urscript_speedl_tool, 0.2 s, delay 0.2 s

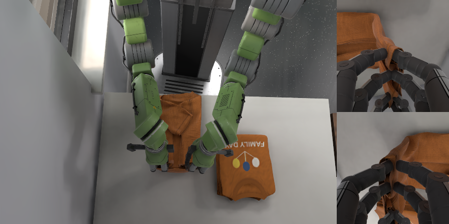R -26 1041 89, 9 96 -27, 4 27 96, 0, tips 19 -5 146, 18 11 146, -18 6 148, -18 -10 148. L 83 1042 83, -24 94 -26, -3 -28 -96, 0, tips 19 2 146, 18 -14 146, -18 -6 148, -18 4 148. Base. Camera 1203, 0 97 25, 100 0 0

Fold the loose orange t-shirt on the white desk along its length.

speedl(in_tool([0.002, 0.000, 0.000, 0.00, 0.00, 0.00]), a=5) # right
rq_move(255) # right
set_thumb([0.000, 0.000, 0.000]) # right
set_index([0.000, 0.000, 0.000]) # right
set_middle([0.000, 0.000, 0.000]) # right
set_ring([0.000, 0.000, 0.000]) # right
speedl(in_tool([-0.001, 0.000, 0.000, 0.00, 0.00, 0.00]), a=5) # left
rq_move(255) # left
set_thumb([0.000, 0.000, 0.000]) # left
set_index([0.000, 0.000, 0.000]) # left
set_middle([0.000, 0.000, 0.000]) # left
set_ring([0.000, 0.000, 0.000]) # left
set_base([-0.265, -0.025, 0.00])
